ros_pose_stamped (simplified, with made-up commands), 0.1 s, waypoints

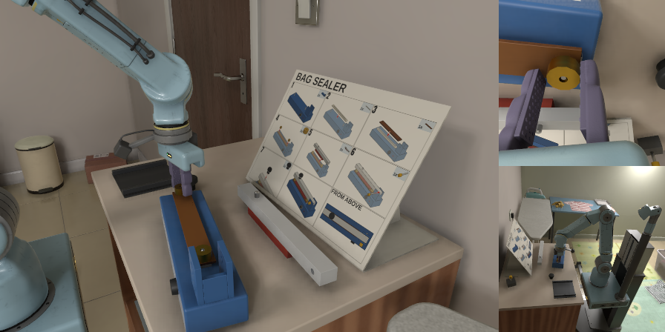R 395 -42 78, 0 0 -100, -15 99 0, 32. Base. Camera 211 -688 398, 43 81 -40, 88 -48 -2
pose: {position: {x: 0.3953, y: -0.0423, z: 0.0779}, orientation: {x: 0.077, y: -0.997, z: 0.001, w: 0.002}}
gripper: {position: 0.0319}
base: {forward: 0.0000, left: 0.0000, turn_left: 0.000}

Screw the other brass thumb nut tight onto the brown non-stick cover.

pose: {position: {x: 0.3881, y: -0.0460, z: 0.0779}, orientation: {x: 0.369, y: -0.929, z: -0.001, w: 0.005}}
